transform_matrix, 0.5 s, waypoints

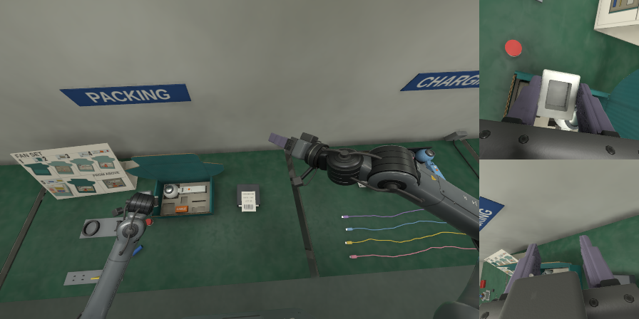R 502 -153 450, 71 50 -50, 12 -78 -61, 54. L 387 406 156, 22 40 -89, 96 8 27, 47. Base. Camera 222 -4 898, 44 -3 -90, -6 -100 0
right matrix: 0.694 0.119 0.710 0.502 -0.372 -0.784 0.496 -0.153 0.616 -0.609 -0.500 0.450; gripper: 0.054
left matrix: -0.178 0.960 0.216 0.387 0.912 0.079 0.402 0.406 0.368 0.269 -0.890 0.156; gripper: 0.047
base: 0.000 0.000 0.000

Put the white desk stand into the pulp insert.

right matrix: 0.695 0.120 0.709 0.502 -0.372 -0.784 0.497 -0.153 0.616 -0.609 -0.501 0.450
left matrix: -0.011 1.000 -0.006 0.396 0.921 0.012 0.390 0.350 0.390 -0.001 -0.921 0.127; gripper: 0.043
